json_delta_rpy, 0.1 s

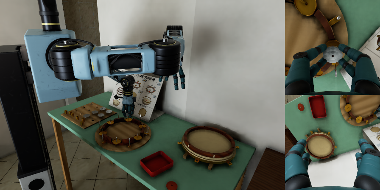R 522 -126 363, 0 0 -100, 0 100 0, 112, tips 19 -66 131, 19 66 131, -19 66 131, -19 -66 131. L 431 185 71, -1 0 -100, 64 77 -1, 24, tips 19 20 131, 19 -20 131, -19 -21 131, -19 22 131. Base. Camera 8 -817 651, 43 82 -38, 89 -46 0

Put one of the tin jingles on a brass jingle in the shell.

{"left": {"grip": 0.08}}
